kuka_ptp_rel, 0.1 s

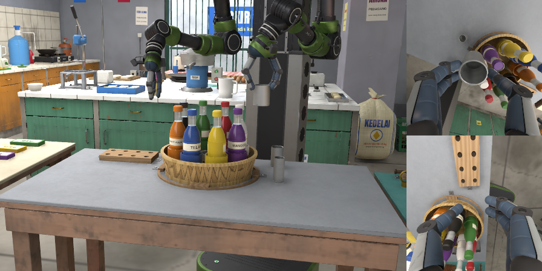R joints 21 -18 121 28 -73 135, 391 -285 1004, 0 0 -100, -92 -39 0, 40, tips 0 -29 145, 12 27 146, -12 28 147. L joints -6 -15 129 25 -83 142, 395 142 1067, 0 1 -100, 67 -74 -1, 43, tips 0 30 145, 12 -30 146, -12 -31 147. Torso joints 816. Base. Camera 1627 663 1210, -84 -50 -23, -51 86 1

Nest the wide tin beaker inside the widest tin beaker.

R: GRIP(39.2)
L: PTP_REL {A1 -3.69, A2 2.20, A3 -1.25, A4 -0.90, A5 -0.72, A6 1.05}
L: GRIP(28.7)
